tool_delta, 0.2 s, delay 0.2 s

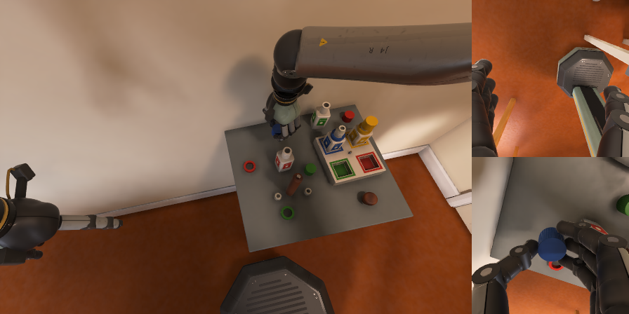R 93 592 362, -1 100 1, 65 1 -76, 29, tips 0 -22 145, 23 16 146, 0 24 147, -23 16 145. L -333 429 44, 0 100 0, 98 0 22, 126, tips 0 76 145, 23 -74 147, 0 -74 147, -23 -74 147. Base. Camera 707, -5 91 41, 100 6 0

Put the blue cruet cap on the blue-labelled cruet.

R542545467500499429486t500506498i500500500m500490498r500500500 L500499500 B500500500
